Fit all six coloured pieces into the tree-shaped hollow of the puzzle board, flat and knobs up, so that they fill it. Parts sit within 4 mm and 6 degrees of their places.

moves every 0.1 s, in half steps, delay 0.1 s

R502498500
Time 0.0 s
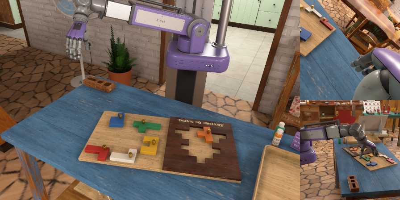C533 R427606519500600500485500401093t515490622i521603619m504605623r487605619l472601598e451562554

R502494500
R500480500e500480500
R500464500e500464500
R500454500e500454500
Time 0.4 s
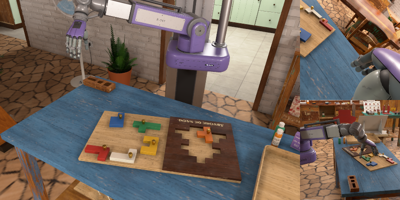C533 R427603519500600500485500401093t515490622i521603619m504605623r487605619l472601598e451559554

R502460500e500460500
R502472500
hold
hold
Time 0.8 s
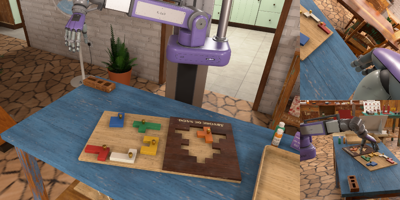C533 R427597519500600500485500401093t515490622i521603619m504605623r487605619l472602598e451553554

hold
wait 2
Rr500499500
Ri501500500m501500500r500485503l500495503
Ri502500500r500456498l502473507
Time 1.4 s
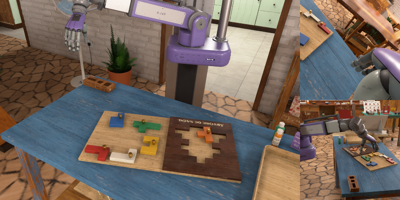C533 R427597519500600500485500401093t515490622i521603619m504605623r487602620l472601599e451553554

Rm502500500r503434474l506447497
Ri502500500r504443459l509440476
Rr504469465l507458469
Rr502491478
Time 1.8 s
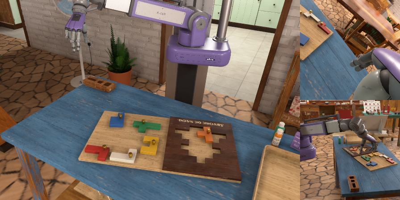C533 R427597519500600500485500401093t515490622i524603619m506605623r491534587l479538585e451553554

Rr500498494l502494487
Rt500502500i500499500m500499500r500498495l502498493
R503498496t500505500i500496501m500495500r500499497l502499496
R505498493t500508500i500493502m500492500
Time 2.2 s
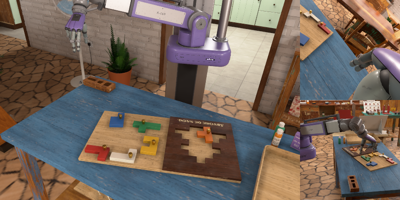C533 R428597519500600500485500401093t515492622i524602619m506604623r491531579l481533571e451553554

R516498480500498500500t500510500i500491503m500489500
R529500464500496500500t500511500i500491503m500489500
R546504443500494500500t500511500i500491502m500489500
R561508427500492500500t500511500i500491501m500489500
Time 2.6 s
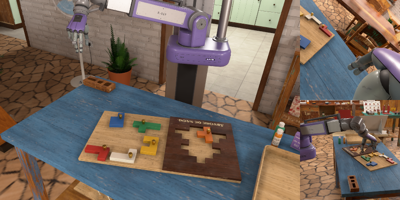C533 R433597513500600500487500401072t515504622i524591622m506591623r491531579l482533571e455553548

R574514413500490500500t500509500i500491501m500489500
R581520408500490500500t500507500i500490500m500488500
R587530410498490500500t500506500i500489500m500488500
R588536412498490500500t500505500i500491500m500495500
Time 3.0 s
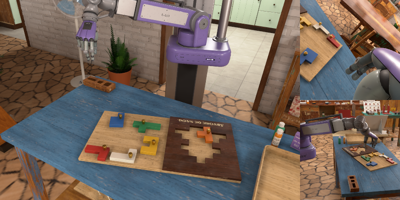C533 R448601495500600501494501400049t515514622i524579623m506576623r491531579l482533571e468557534

R592546413498490500500t500506500i500495500m500495500
R594556415498490500500t500507500i500496500
R598566417498488500500t500499499i500495499m500497499
R601574420498488500500t501514496i499488498m500490497r500499497l501499498
